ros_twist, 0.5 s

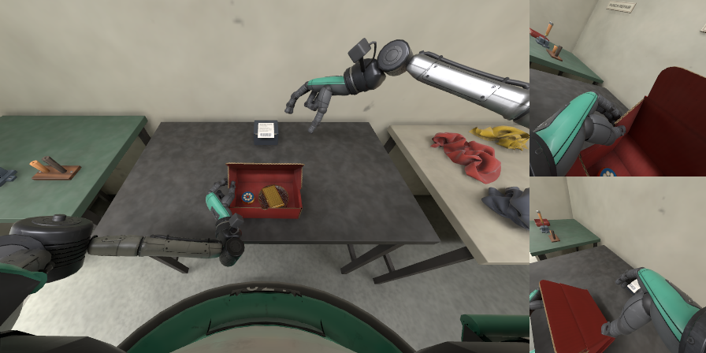R 518 -94 322, -21 44 -88, 83 55 7, 80, tips 15 0 125, 23 94 125, 7 95 125, -10 40 66, -21 39 59. L 434 121 131, 93 -29 -21, -34 -91 -24, 0, tips 15 -39 124, 22 -54 126, 6 -51 125, -10 -43 55, -22 -42 51. Base. Head 1 50. Camera 90 0 605, 62 1 -79, 1 -100 0

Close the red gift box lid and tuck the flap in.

right_twist: {linear: {x: -0.042, y: 0.113, z: -0.017}, angular: {x: -0.54, y: -0.19, z: -0.25}}
right_gripper: {position: 0.080}
right_thumb: {thumb_x: 0.000, thumb_y: 0.000, thumb_z: 0.000}
right_index: {index_x: 0.000, index_y: 0.000, index_z: 0.000}
right_middle: {middle_x: 0.000, middle_y: 0.000, middle_z: 0.000}
right_ring: {ring_x: 0.000, ring_y: 0.000, ring_z: 0.000}
right_little: {little_x: 0.000, little_y: 0.000, little_z: 0.000}
left_twist: {linear: {x: 0.000, y: 0.000, z: 0.000}, angular: {x: 0.00, y: 0.00, z: 0.00}}
left_gripper: {position: 0.000}
left_thumb: {thumb_x: 0.000, thumb_y: 0.000, thumb_z: 0.000}
left_index: {index_x: 0.000, index_y: 0.000, index_z: 0.000}
left_middle: {middle_x: 0.000, middle_y: 0.000, middle_z: 0.000}
left_ring: {ring_x: 0.000, ring_y: 0.000, ring_z: 0.000}
left_little: {little_x: 0.000, little_y: 0.000, little_z: 0.000}
cmd_vel: {linear: {x: 0.000, y: 0.000}, angular: {z: 0.000}}
head: {pan: 0.00, tilt: 0.00}
